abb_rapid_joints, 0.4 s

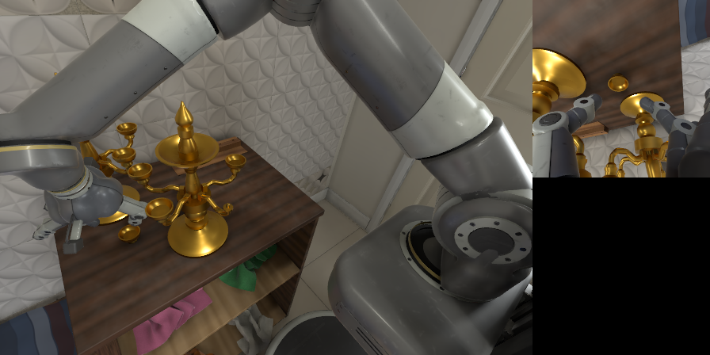R joints -19 49 44 93 -85 74 9, 536 413 116, 34 -16 -93, 48 88 2, 60, tips 0 -43 175, 30 124 157, 0 41 178, -30 123 159. Torso joints 735. Base. Camera 57 399 571, 59 -50 -63, -59 -80 8
MoveAbsJ [-19.5,49.2,44.3,92.8,-85.2,73.7,8.9], vmax, fine, tool0;
g_MoveTo 60.1;
Set_thumb [0.0,-42.8,175.5];
Set_index [30.3,124.3,156.9];
Set_middle [0.0,40.6,178.0];
Set_ring [-30.3,122.6,158.9];
Set_torso [735.4];
Set_base [0.0,0.0,0.0];

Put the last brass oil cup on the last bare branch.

MoveAbsJ [-16.7,52.9,42.4,94.7,-88.8,65.8,9.7], vmax, fine, tool0;
g_MoveTo 60.6;
Set_thumb [0.0,-43.6,175.5];
Set_index [30.3,123.7,157.4];
Set_middle [0.0,40.7,178.0];
Set_ring [-30.3,125.3,156.3];
Set_torso [736.3];
